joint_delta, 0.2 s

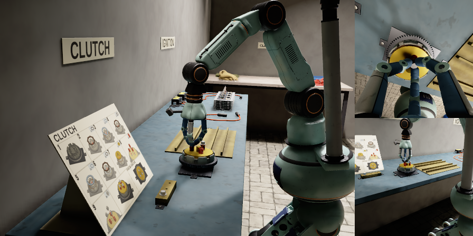R joints -28 17 107 -6 48 130, 391 214 94, 0 -1 -100, -14 -99 1, 8, tips 0 -12 146, 12 4 146, -8 7 146. Torso joints 249. Base. Camera 290 1419 476, 13 -96 -24, -99 -14 3

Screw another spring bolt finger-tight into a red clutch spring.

R501502497501501514504t501521487i472490481m519480482 B500500500
